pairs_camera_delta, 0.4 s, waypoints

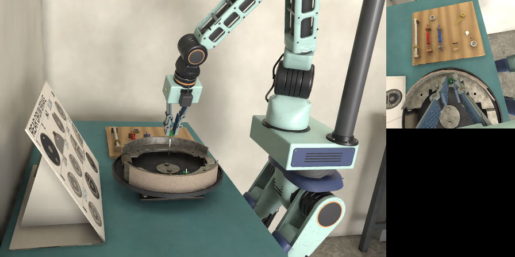R -66 0 1198, -23 74 63, 93 -4 37, 14. Base. Camera 514, 9 -94 -32

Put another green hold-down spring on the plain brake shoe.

position x=-1 y=+3 z=-2 rotation rx=-0.3 ry=-0.1 rz=-0.1 grip=-14 | base forward=+0 left=+0 turn_left=+0.0
